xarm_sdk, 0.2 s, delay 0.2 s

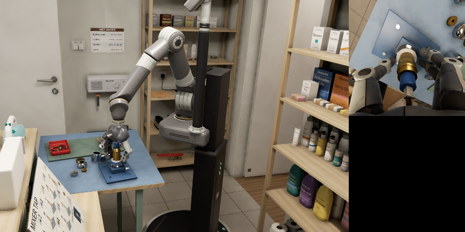R 265 390 85, 3 -1 -100, 98 -20 3, 59, tips 0 -42 176, 30 40 178, 0 40 178, -30 116 164. Base. Camera -563 1661 834, 37 -87 -33, -91 -40 5
arm.set_servo_cartesian([264.5, 389.8, 85.1, 178.3, 0.3, 78.2])
arm.set_gripper_position(330)
arm.move_thumb(0.0, -42.4, 175.9)
arm.move_index(30.3, 39.6, 178.1)
arm.move_middle(0.0, 40.0, 178.4)
arm.move_ring(-30.3, 116.4, 164.2)
base.move(0.0, 0.0, 0.0)

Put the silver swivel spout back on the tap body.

arm.set_servo_cartesian([264.5, 389.8, 115.5, 178.3, 0.3, 78.2])
arm.set_gripper_position(334)
arm.move_thumb(0.0, -43.3, 176.0)
arm.move_index(30.3, 40.2, 178.0)
arm.move_middle(0.0, 40.4, 178.4)
arm.move_ring(-30.3, 124.3, 157.8)
base.move(-0.1, 0.1, 0.0)
